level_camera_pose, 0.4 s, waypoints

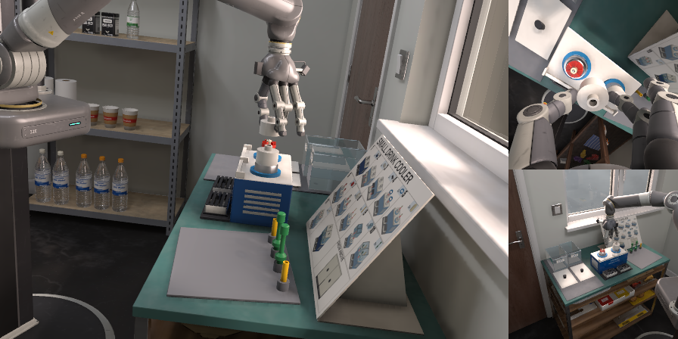R 74 262 1248, 1 100 -2, 49 -2 -87, 50, tips 0 -39 176, 30 95 176, 0 35 178, -30 103 173. Base. Camera 507, 3 31 95, 99 -11 0
R519565562501600498549498413050t500500500i500500500m500500500r500500500 B500500500

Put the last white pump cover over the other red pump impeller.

R520571575501600499560498420036t500507499m500490498
